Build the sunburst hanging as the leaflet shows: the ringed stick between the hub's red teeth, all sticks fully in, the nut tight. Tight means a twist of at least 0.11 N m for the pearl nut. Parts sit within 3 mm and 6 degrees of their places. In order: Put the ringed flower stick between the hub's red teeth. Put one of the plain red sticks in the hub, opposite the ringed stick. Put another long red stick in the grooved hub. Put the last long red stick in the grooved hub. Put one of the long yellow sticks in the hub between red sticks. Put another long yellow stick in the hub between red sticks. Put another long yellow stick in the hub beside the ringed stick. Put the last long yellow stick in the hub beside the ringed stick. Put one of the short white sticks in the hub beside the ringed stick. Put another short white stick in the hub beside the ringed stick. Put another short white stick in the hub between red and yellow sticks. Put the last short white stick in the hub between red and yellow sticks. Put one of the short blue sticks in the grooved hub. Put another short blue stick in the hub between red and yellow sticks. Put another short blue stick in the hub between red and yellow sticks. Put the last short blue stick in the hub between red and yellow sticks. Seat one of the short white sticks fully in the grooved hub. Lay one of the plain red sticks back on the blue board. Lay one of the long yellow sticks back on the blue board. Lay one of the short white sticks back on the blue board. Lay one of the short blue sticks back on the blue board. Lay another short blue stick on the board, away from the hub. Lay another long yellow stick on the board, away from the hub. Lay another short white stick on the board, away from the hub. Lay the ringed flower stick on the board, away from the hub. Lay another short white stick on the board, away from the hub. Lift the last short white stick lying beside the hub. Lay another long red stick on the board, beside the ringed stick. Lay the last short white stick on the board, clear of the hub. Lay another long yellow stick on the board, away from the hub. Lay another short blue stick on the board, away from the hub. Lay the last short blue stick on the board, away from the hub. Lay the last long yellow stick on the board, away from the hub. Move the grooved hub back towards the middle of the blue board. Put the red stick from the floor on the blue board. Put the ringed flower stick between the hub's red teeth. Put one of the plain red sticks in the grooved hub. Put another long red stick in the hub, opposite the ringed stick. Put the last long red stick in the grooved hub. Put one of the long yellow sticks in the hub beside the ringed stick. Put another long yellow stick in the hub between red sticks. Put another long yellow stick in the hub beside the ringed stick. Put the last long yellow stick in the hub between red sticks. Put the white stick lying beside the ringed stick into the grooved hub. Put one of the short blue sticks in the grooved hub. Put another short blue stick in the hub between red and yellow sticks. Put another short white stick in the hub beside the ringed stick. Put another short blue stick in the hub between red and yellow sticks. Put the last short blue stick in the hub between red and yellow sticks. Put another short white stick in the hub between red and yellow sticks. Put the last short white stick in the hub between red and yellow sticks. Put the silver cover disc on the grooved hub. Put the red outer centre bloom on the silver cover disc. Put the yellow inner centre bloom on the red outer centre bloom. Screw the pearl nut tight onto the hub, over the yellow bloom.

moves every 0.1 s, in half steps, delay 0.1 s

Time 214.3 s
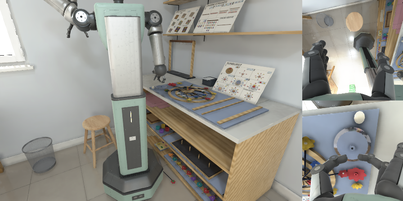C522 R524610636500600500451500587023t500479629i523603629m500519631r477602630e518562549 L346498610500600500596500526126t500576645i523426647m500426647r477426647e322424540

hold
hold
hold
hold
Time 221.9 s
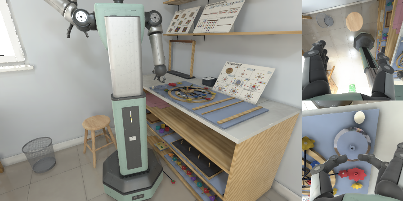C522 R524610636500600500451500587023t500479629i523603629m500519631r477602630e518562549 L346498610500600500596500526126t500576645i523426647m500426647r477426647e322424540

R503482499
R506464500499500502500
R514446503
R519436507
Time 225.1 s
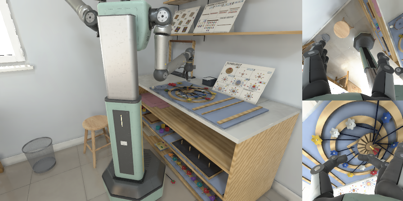C522 R582591570500600500502500600023t500479629i523603629m500519631r477602630e516564512 L407498638500600500597500474126t500576645i523426647m500426647r477426647e353424592

B486494432
B487495437
B489495445
B491496454
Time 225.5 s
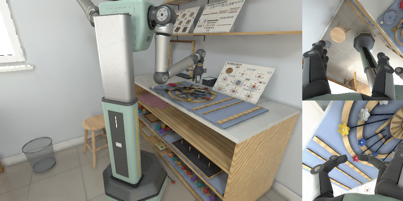C522 R591591535500600500524500597023t500479629i523603629m500519631r477602630e515564495 L435498640500600500589500454126t500576645i523426647m500426647r477426647e370424605

B493497463
B494498473
B497498484
hold
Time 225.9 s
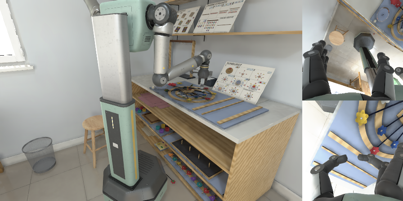C522 R592591521500600500532500595023t500479629i523603629m500519631r477602630e513564488 L446498639500600500584500446126t500576645i523426647m500426647r477426647e379424610

hold
hold
hold
hold
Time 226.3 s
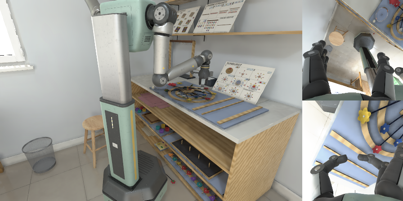C522 R592591521500600500532500595023t500479629i523603629m500519631r477602630e513564488 L447499639500600500584500446126t500576645i523426647m500426647r477426647e379424610

hold
hold
hold
hold
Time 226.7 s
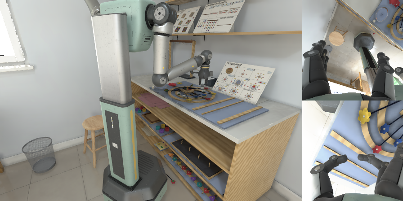C522 R592591521500600500532500595023t500479629i523603629m500519631r477602630e513564488 L447498639500600500584500446126t500576645i523426647m500426647r477426647e378424610

hold
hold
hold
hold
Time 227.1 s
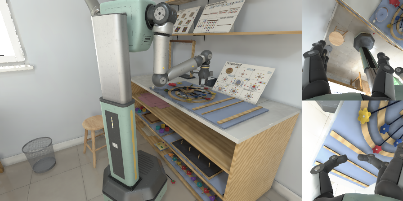C522 R592591521500600500532500595023t500479629i523603629m500519631r477602630e513564488 L447498639500600500584500446126t500576645i523426647m500426647r477426647e378424610

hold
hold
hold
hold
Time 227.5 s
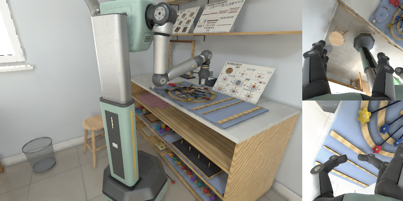C522 R592591521500600500532500595023t500479629i523603629m500519631r477602630e513564488 L447498639500600500584500446126t500576645i523426647m500426647r477426647e378424610

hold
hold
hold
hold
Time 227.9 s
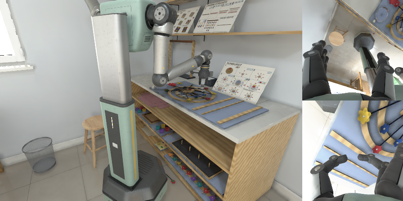C522 R592591521500600500532500595023t500479629i523603629m500519631r477602630e513564488 L447498639500600500584500446126t500576645i523426647m500426647r477426647e378424610

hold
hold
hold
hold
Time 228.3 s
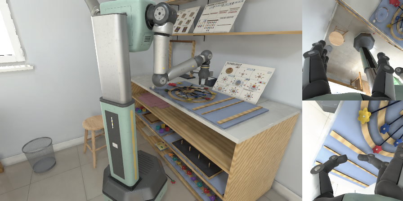C522 R592591521500600500532500595023t500479629i523603629m500519631r477602630e513564488 L447498639500600500584500446126t500576645i523426647m500426647r477426647e378424610

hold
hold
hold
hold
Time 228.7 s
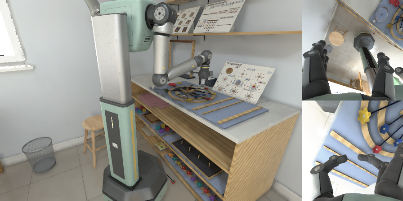C522 R592591521500600500532500595023t500479629i523603629m500519631r477602630e513564488 L447498639500600500584500446126t500576645i523426647m500426647r477426647e378424610

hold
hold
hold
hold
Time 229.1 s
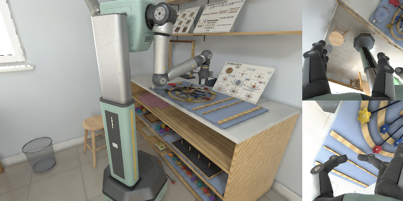C522 R592591521500600500532500595023t500479629i523603629m500519631r477602630e513564488 L447498639500600500584500446126t500576645i523426647m500426647r477426647e378424610

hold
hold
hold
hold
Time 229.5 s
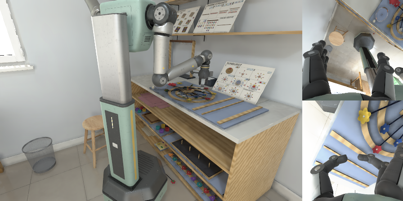C522 R592591521500600500532500595023t500479629i523603629m500519631r477602630e513564488 L447498639500600500584500446126t500576645i523426647m500426647r477426647e378424610

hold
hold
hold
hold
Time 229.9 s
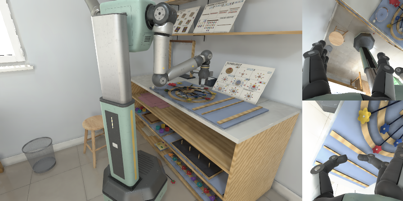C522 R592591521500600500532500595023t500479629i523603629m500519631r477602630e513564488 L447498639500600500584500446126t500576645i523426647m500426647r477426647e378424610

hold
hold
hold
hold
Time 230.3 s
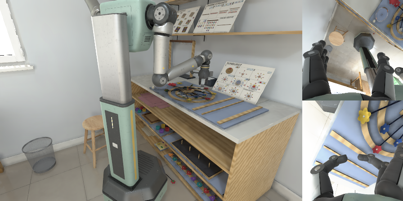C522 R592591521500600500532500595023t500479629i523603629m500519631r477602630e513564488 L447498639500600500584500446126t500576645i523426647m500426647r477426647e378424610

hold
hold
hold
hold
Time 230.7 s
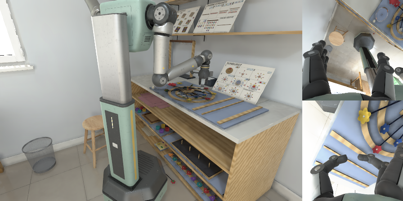C522 R592591521500600500532500595023t500479629i523603629m500519631r477602630e513564488 L447498639500600500584500446126t500576645i523426647m500426647r477426647e378424610

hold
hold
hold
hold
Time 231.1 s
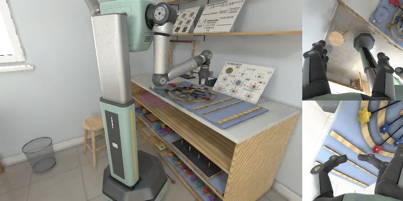C522 R592591521500600500532500595023t500479629i523603629m500519631r477602630e513564488 L447498639500600500584500446126t500576645i523426647m500426647r477426647e378424610

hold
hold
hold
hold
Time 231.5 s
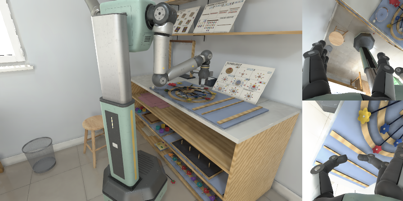C522 R592591521500600500532500595023t500479629i523603629m500519631r477602630e513564488 L447498639500600500584500446126t500576645i523426647m500426647r477426647e378424610

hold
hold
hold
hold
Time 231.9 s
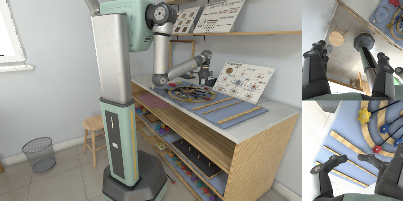C522 R592591521500600500532500595023t500479629i523603629m500519631r477602630e513564488 L447498639500600500584500446126t500576645i523426647m500426647r477426647e378424610

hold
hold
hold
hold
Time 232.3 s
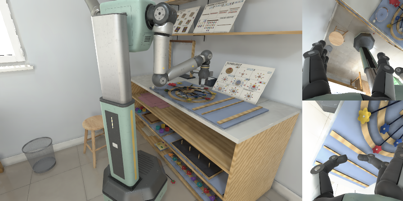C522 R592591521500600500532500595023t500479629i523603629m500519631r477602630e513564488 L447498639500600500584500446126t500576645i523426647m500426647r477426647e378424610

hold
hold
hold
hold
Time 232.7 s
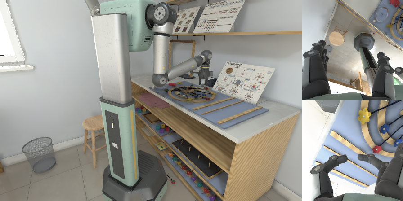C522 R592591521500600500532500595023t500479629i523603629m500519631r477602630e513564488 L447498639500600500584500446126t500576645i523426647m500426647r477426647e378424610

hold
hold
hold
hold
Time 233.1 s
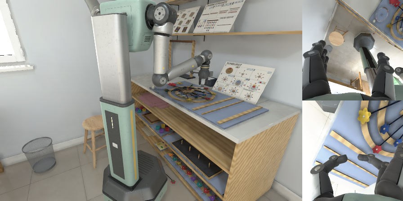C522 R592591521500600500532500595023t500479629i523603629m500519631r477602630e513564488 L447498639500600500584500446126t500576645i523426647m500426647r477426647e378424610

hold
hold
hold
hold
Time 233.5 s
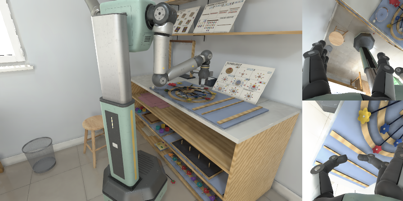C522 R592591521500600500532500595023t500479629i523603629m500519631r477602630e513564488 L447498639500600500584500446126t500576645i523426647m500426647r477426647e378424610

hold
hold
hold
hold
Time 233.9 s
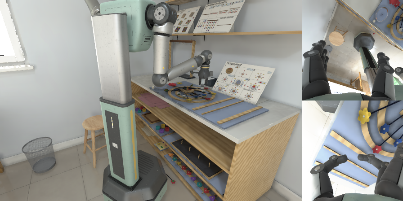C522 R592591521500600500532500595023t500479629i523603629m500519631r477602630e513564488 L447498639500600500584500446126t500576645i523426647m500426647r477426647e378424610

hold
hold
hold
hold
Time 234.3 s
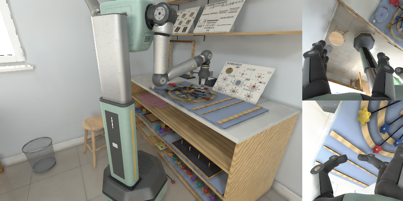C522 R592591521500600500532500595023t500479629i523603629m500519631r477602630e513564488 L447498639500600500584500446126t500576645i523426647m500426647r477426647e378424610

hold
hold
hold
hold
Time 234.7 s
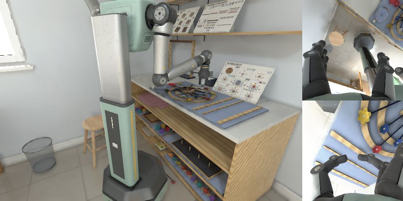C522 R592591521500600500532500595023t500479629i523603629m500519631r477602630e513564488 L447498639500600500584500446126t500576645i523426647m500426647r477426647e378424610

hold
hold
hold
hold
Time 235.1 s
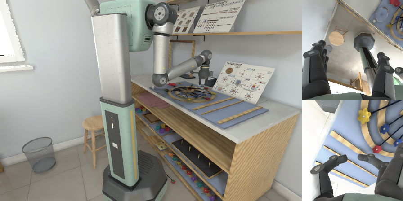C522 R592591521500600500532500595023t500479629i523603629m500519631r477602630e513564488 L447498639500600500584500446126t500576645i523426647m500426647r477426647e378424610

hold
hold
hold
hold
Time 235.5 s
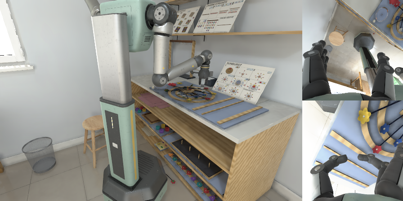C522 R592591521500600500532500595023t500479629i523603629m500519631r477602630e513564488 L447498639500600500584500446126t500576645i523426647m500426647r477426647e378424610

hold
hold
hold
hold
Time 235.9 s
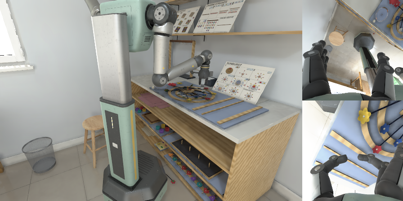C522 R592591521500600500532500595023t500479629i523603629m500519631r477602630e513564488 L447498639500600500584500446126t500576645i523426647m500426647r477426647e378424610

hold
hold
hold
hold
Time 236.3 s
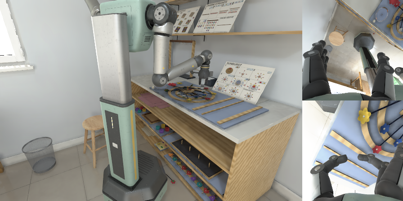C522 R592591521500600500532500595023t500479629i523603629m500519631r477602630e513564488 L447498639500600500584500446126t500576645i523426647m500426647r477426647e378424610

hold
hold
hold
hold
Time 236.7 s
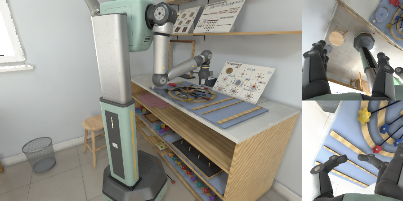C522 R592591521500600500532500595023t500479629i523603629m500519631r477602630e513564488 L447498639500600500584500446126t500576645i523426647m500426647r477426647e378424610

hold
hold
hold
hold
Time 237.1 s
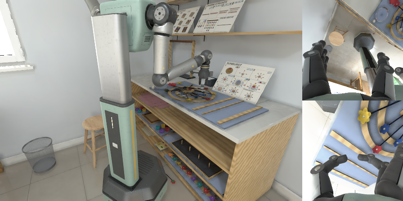C522 R592591521500600500532500595023t500479629i523603629m500519631r477602630e513564488 L447498639500600500584500446126t500576645i523426647m500426647r477426647e378424610

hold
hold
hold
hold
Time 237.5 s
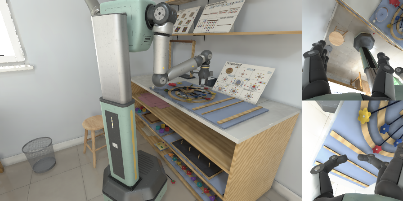C522 R592591521500600500532500595023t500479629i523603629m500519631r477602630e513564488 L447498639500600500584500446126t500576645i523426647m500426647r477426647e378424610

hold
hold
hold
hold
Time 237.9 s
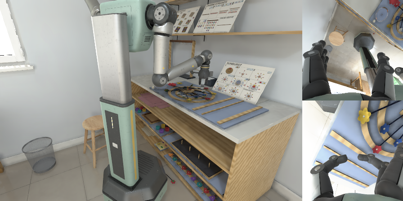C522 R592591521500600500532500595023t500479629i523603629m500519631r477602630e513564488 L447498639500600500584500446126t500576645i523426647m500426647r477426647e378424610

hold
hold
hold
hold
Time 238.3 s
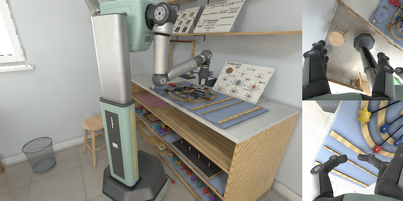C522 R592591521500600500532500595023t500479629i523603629m500519631r477602630e513564488 L447498639500600500584500446126t500576645i523426647m500426647r477426647e378424610

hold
Rt500497503m500503503
Rt500486512m500515512
Rt500466518m500535517
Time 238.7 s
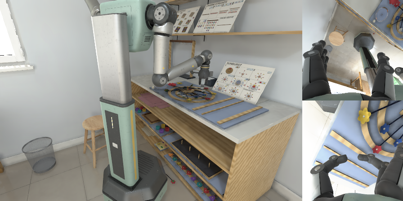C522 R592591521500600500532500595026t500478630i523603629m500521632r477602630e513564488 L447498639500600500584500446126t500576645i523426647m500426647r477426647e378424610

Rt500453514m500545513
Rt500459506m500540505
Rt500476500m500523499
Rt500490498m500510498
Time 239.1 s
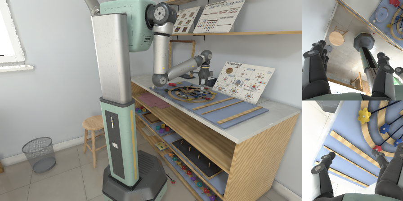C522 R592591521500600500532500595118t500433647i523603629m500568648r477602630e513564488 L447498639500600500584500446126t500576645i523426647m500426647r477426647e378424610

Rt500496499m500503499
Rt500496499
Rt500497499
Rt500498499
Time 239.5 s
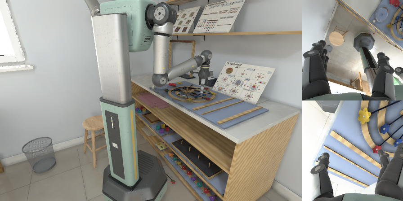C522 R592591521500600500532500595126t500426646i523603629m500574647r477602630e513564488 L447498639500600500584500446126t500576645i523426647m500426647r477426647e378424610

Rr500501499
R501500502500502500500t500503500m500496500
R503500505502506499500t500506500m500493500
R509502513502510499500t500509500m500490500
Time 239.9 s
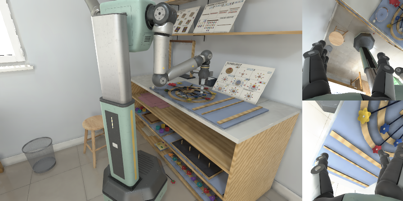C522 R592591521500600500533500594126t500427645i523603629m500571647r477601630e514564488 L446498639500600500584500446126t500576645i523426647m500426647r477426647e378424610

R514504522502516499500t500511500m500490500
R516506532504524498500t500510499m500489499
R520510539505530497500t500508499m500489499
R523512545505532497500t500506500m500489500
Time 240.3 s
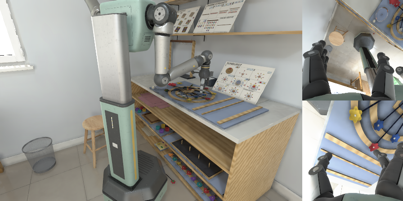C522 R596593529501600503550497587099t500440645i523603629m500556646r477601631e518564489 L447498639500600500584500446126t500576645i523426647m500426647r477426647e378424610

R525514548504534495500t500506500m500490500
R525516548504536495500t500507500m500489500
R525516548504536495500t500508500m500488500
R524518546504532495500t500509499m500488500
